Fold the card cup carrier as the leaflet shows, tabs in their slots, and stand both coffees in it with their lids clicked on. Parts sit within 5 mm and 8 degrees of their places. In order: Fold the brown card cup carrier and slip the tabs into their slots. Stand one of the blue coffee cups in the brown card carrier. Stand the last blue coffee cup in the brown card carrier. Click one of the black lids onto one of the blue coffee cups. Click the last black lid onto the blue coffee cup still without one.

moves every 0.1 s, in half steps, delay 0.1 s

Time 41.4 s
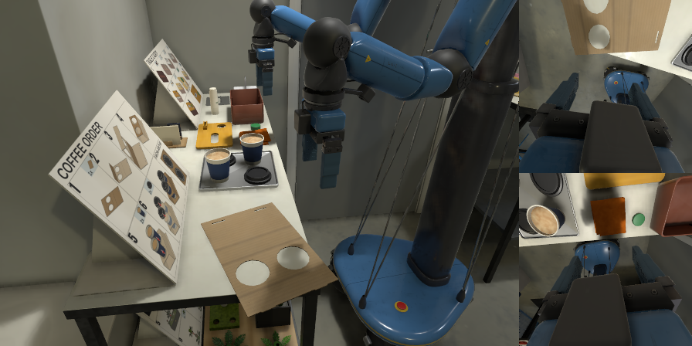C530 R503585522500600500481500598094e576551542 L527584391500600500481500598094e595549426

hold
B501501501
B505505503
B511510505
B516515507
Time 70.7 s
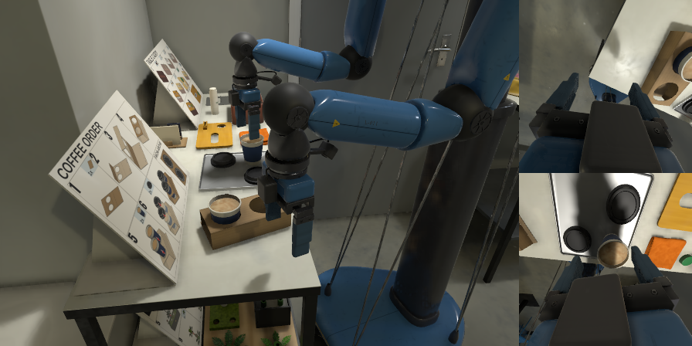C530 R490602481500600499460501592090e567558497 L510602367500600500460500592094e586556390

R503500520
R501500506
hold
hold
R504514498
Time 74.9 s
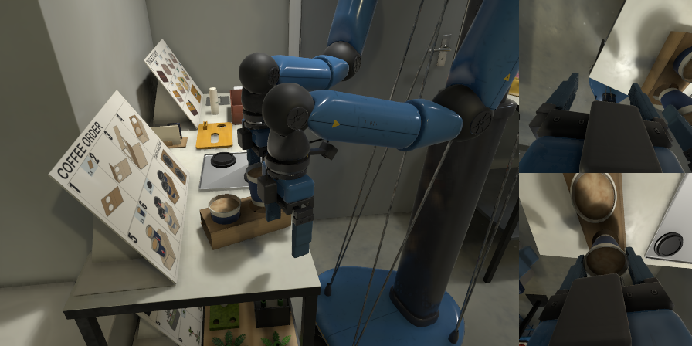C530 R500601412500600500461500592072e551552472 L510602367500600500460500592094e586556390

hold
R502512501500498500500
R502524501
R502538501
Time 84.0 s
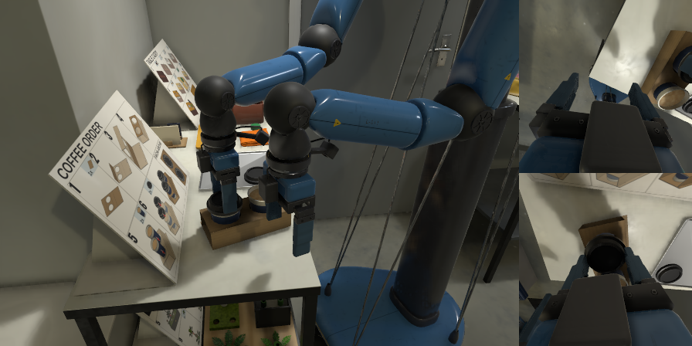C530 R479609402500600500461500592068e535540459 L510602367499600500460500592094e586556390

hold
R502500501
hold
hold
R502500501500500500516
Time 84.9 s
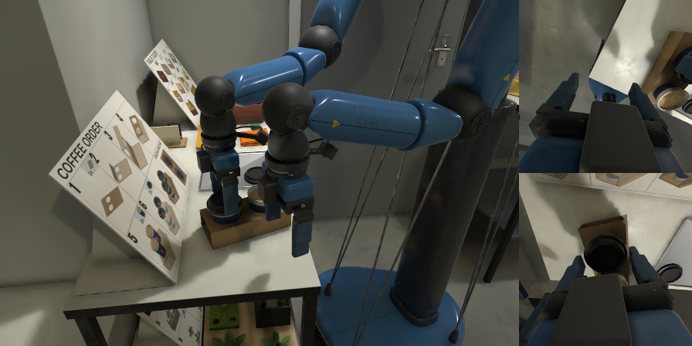C530 R480609403500600500461500592084e535541460 L510602367500600500460500592094e586556390

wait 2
R500498500
R500496500
R500494500
R500490503
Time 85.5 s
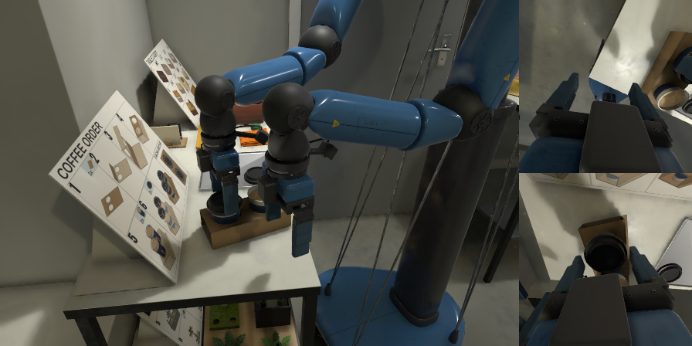C530 R479608403500600500461500592084e535541459 L510602367500600500460500592094e586556390

R502480504
R505472514
R509470532
R515480556
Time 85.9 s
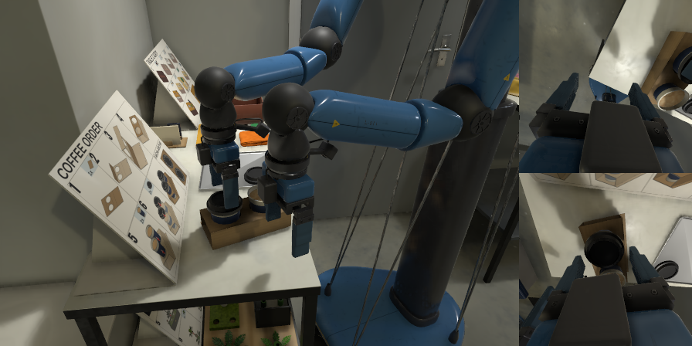C530 R480604404500600500461500592084e536542461 L510602367500600500460500592094e586556390

R522498577
R527510588
R526514592
R526518592501500498500
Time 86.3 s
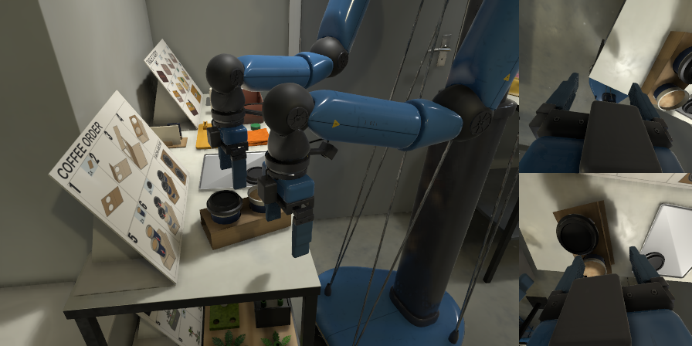C530 R484602419500600499461500592084e544550473 L510602367500600500460500592094e586556390

R525524589
R525530586
R525532586
R525530584
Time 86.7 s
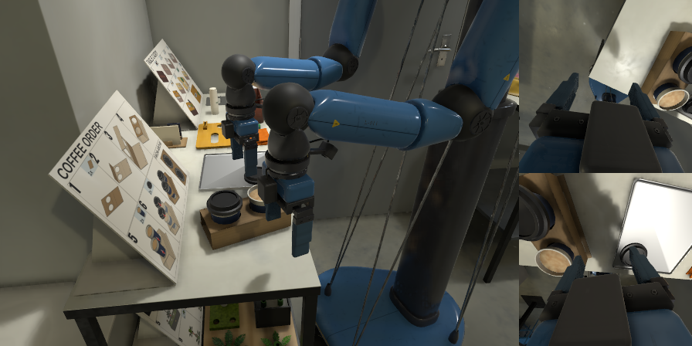C530 R490608440500600499461501592084e555556485 L510602367500600500460500592094e586556390

R524528581
R519524567
R512518547
R508510526
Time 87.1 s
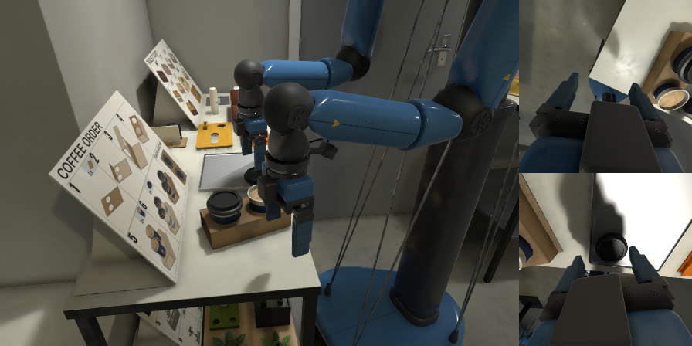C530 R495614457500600499461501592084e565558494 L510602367500600500460500592094e586556390

R503502510 L500500500
hold
R500500500
hold
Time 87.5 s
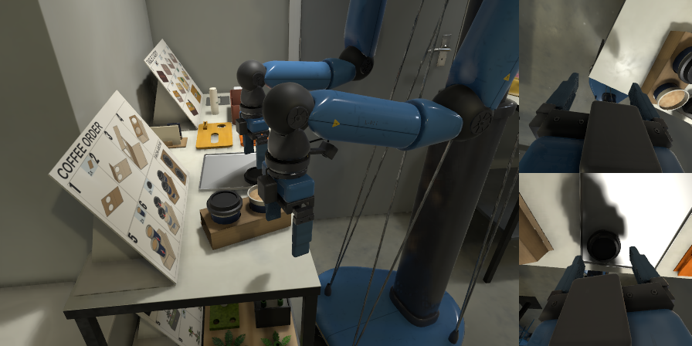C530 R495615461500600500461500592084e567558495 L510602367500600500460500592094e586556390

R503508500
R504522498
R505536496
R507546498
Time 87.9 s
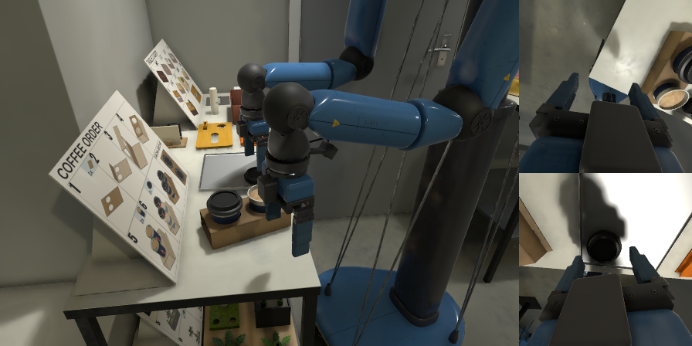C530 R496617460500600500461500592084e567558495 L510602367500600500460500592094e586556390

R506540499
R503526500
R500514500
hold
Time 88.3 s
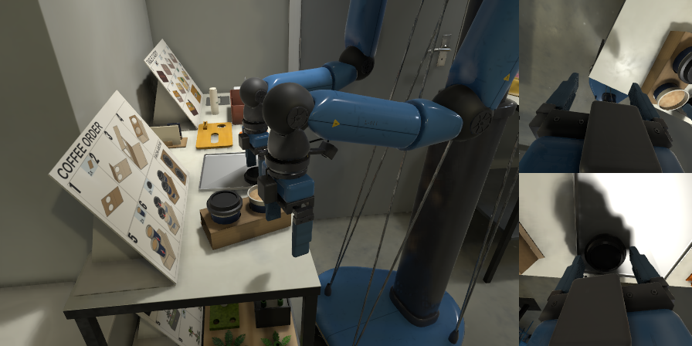C530 R497626460500600500461500592084e568558495 L510602367500600500460500592094e586556390

R500500500
R500500500500498500476
hold
hold
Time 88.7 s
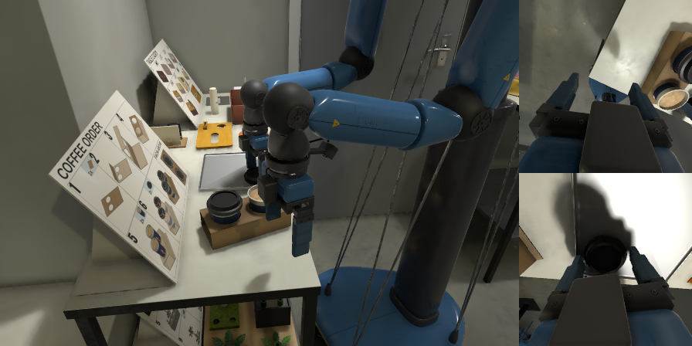C530 R497627460500600500461500592084e568558495 L510602367500600500460500592094e586556390

hold
hold
hold
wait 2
R501488496
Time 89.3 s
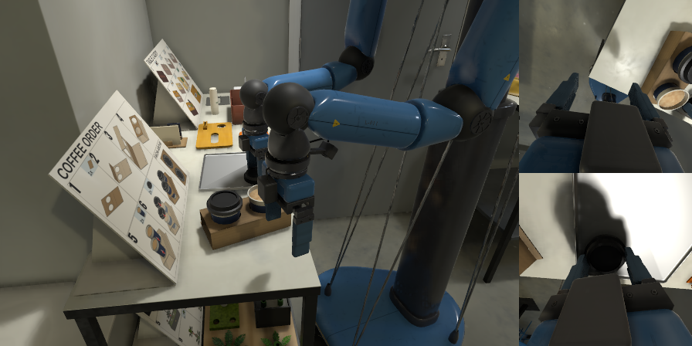C530 R497627460500600500461500592068e568558495 L510602367500600500460500592094e586556390

R501474488
R503458470
R505446451
R504442435
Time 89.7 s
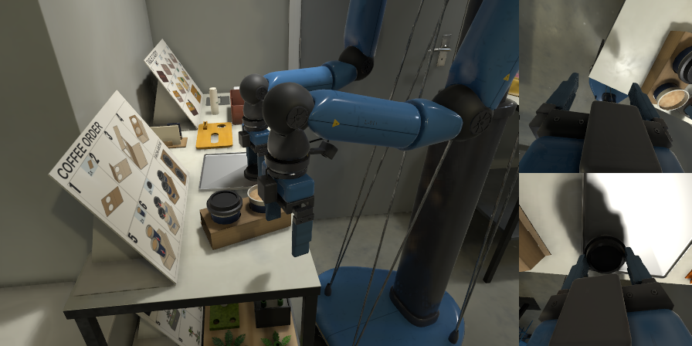C530 R497621457500600500461500592068e567558495 L510602367500600500460500592094e586556390

R504444425500500500500
R506448422
R507452420
R507460415
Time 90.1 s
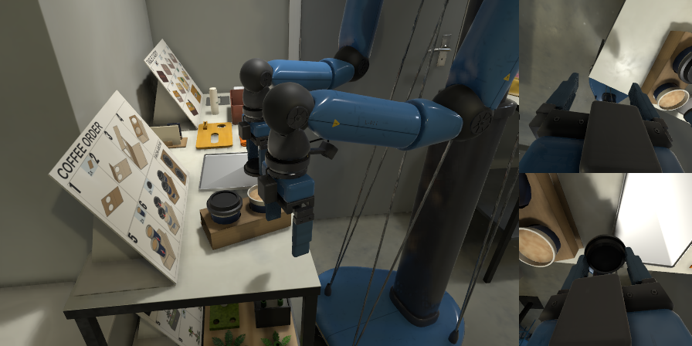C530 R498609441500600501461499592068e562557489 L510602367500600500460500592094e586556390

R506468412
R506476412
R507482418
R506486439
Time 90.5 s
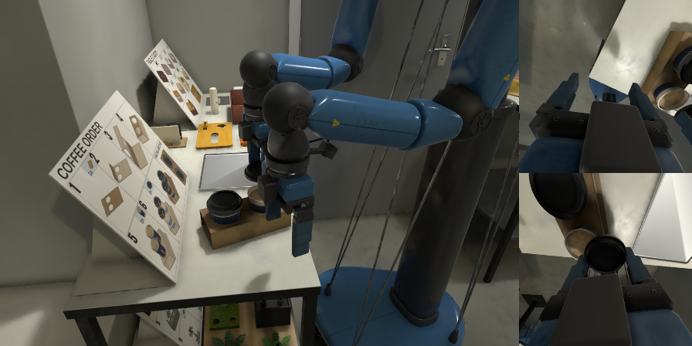C530 R500601422500600501461499592068e554554478 L510602367500600500460500592094e586556390

R503490462
R500494483
R501498496
hold
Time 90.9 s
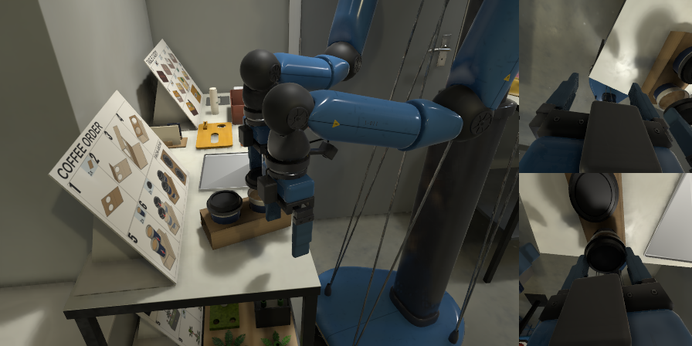C530 R501599412500600500461500592068e551552472 L510602367500600500460500592094e586556390

hold
R500516500
R500532500500502500500
R500534500
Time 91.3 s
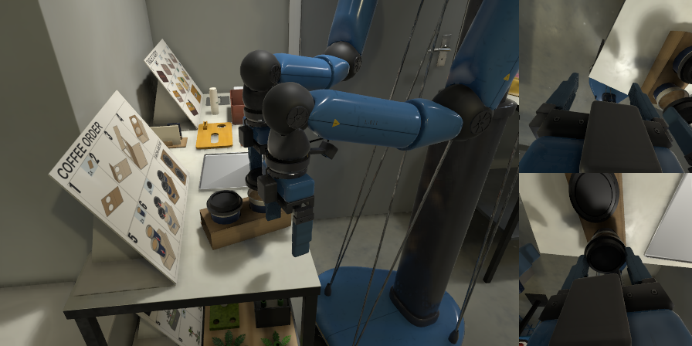C530 R501601412500600500461500592068e552552472 L510602367500600500460500592094e586556390

R500528500
R502522501
R502518501
R500516500
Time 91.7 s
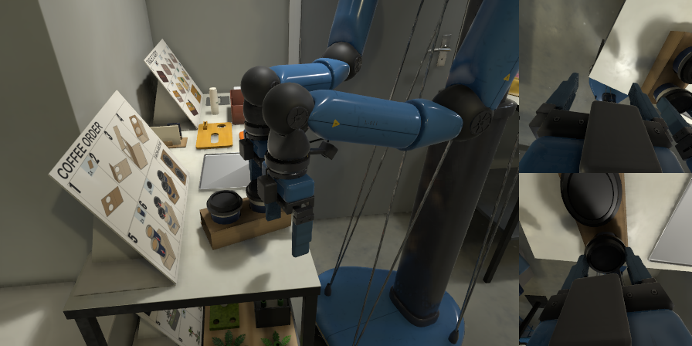C530 R501607412500600500462500592068e552552473 L510602367500600500460500592094e586556390

R498514499
R500512500
R500510500
R500506500
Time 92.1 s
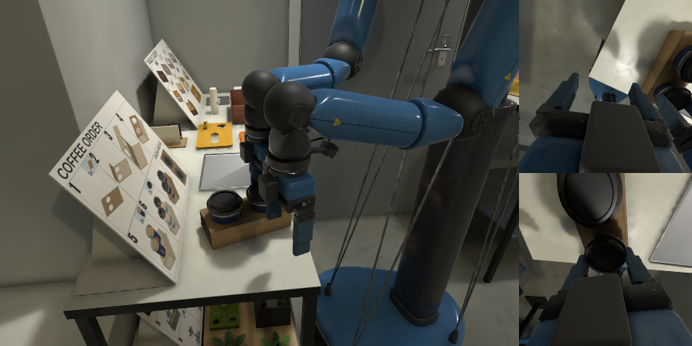C530 R501609412500600500462500592068e552552473 L511602367499600500460500592094e586555390

R500502500
hold
hold
hold
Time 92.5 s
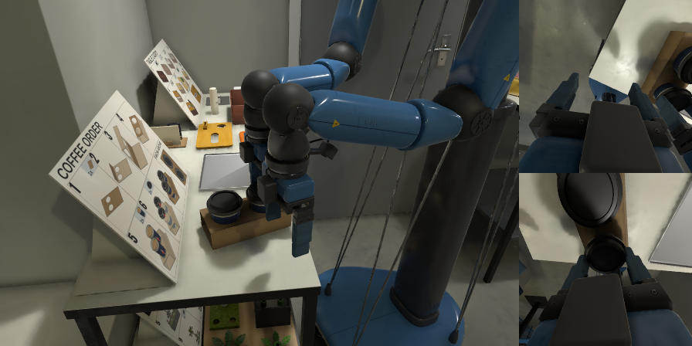C530 R501609412500600500462500592068e552552473 L510602367500600500460500592094e586556390

R500500500
hold
hold
hold
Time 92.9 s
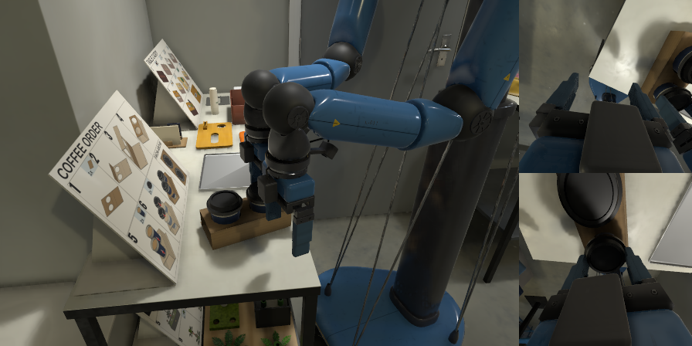C530 R501609412500600500462500592068e552552473 L510602367500600500460500592094e586556390

hold
hold
hold
hold
R500500500500500500516
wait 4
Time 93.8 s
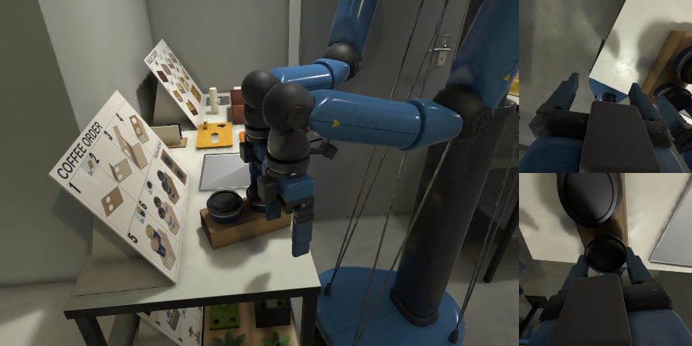C530 R501609412500600500462500592068e552552473 L510602367500600500460500592094e586556390

hold
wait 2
R500498500
R500496500
R500492500
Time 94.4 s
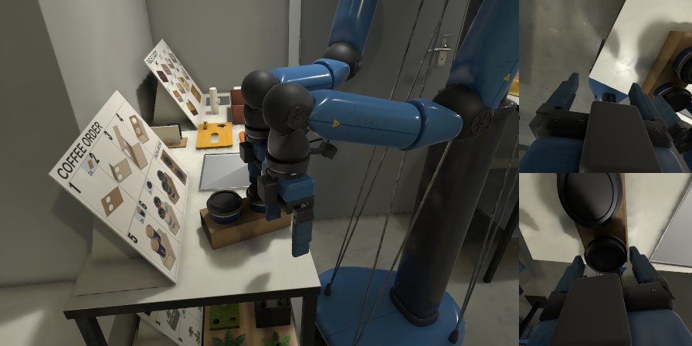C530 R501609412500600500462500592084e552552473 L510602367500600500460500592094e586556390

R502482501
R504472505500500500510
R511460516
R520448527
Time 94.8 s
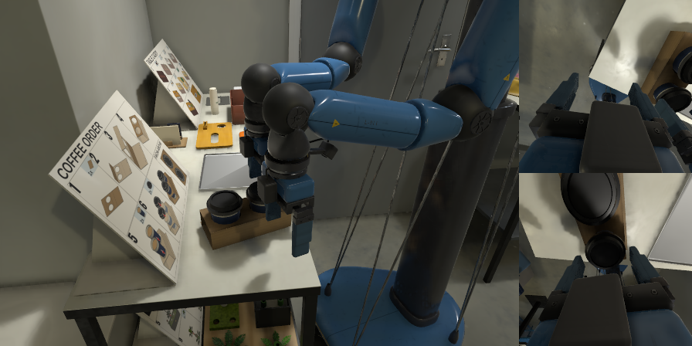C530 R501605412500600500461500592084e552553473 L510602367500600500460500592094e586556390

R531448541
R537456548500500500500
R529470537
R519482524
